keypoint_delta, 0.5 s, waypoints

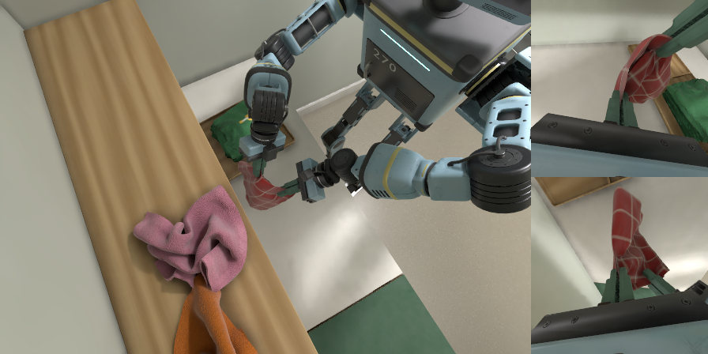R -17 763 298, -12 91 -40, 82 32 48, 3. L 51 826 259, -77 62 -13, -12 6 99, 3. Base. Camera 1044, 0 94 35, 100 0 0

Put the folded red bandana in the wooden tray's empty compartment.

R500501500505501502497498497 L494480474522524517512520526 B500500500
